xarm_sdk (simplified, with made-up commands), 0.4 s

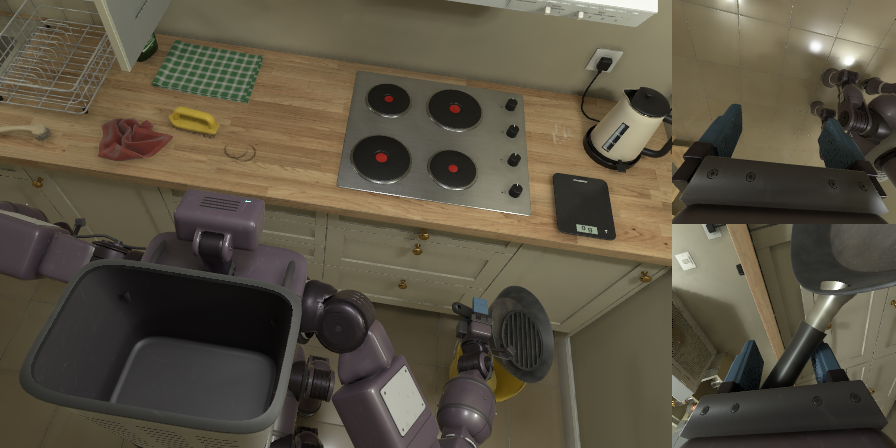R 292 -600 873, 98 -7 -20, -20 5 -98, 57. L 274 530 771, -1 0 -100, 0 -100 0, 94. Camera -258 -222 2134, 51 3 -86, 14 -99 6
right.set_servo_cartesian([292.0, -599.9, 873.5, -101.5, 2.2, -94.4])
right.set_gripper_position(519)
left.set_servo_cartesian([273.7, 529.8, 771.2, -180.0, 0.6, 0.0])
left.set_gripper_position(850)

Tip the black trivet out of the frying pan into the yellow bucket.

right.set_servo_cartesian([330.4, -599.2, 799.4, -103.8, 10.5, -91.6])
right.set_gripper_position(0)
left.set_servo_cartesian([275.0, 530.1, 770.9, -180.0, 0.6, 0.0])
